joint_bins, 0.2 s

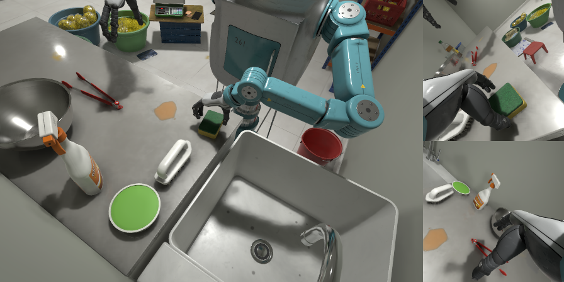R joints 87 70 -44 130 80 -100 54, 415 -297 1161, 0 0 -100, 100 0 0, 96, tips 15 -12 123, 21 106 124, 4 106 125. L joints 75 33 -77 115 74 -61 -1, 400 11 949, 0 0 -100, -18 98 0, 75, tips 16 -3 125, 21 -92 126, 4 -94 125. Torso joints 310. Camera 861 253 1531, -52 -27 -81, -53 85 6

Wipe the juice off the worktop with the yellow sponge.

128 128 128 128 128 128 128 255 128 128 128 128 128 128 128 128 128 122 128 125 126 122 133 125 191 128 128 128 128 128 128 128 128 128 128
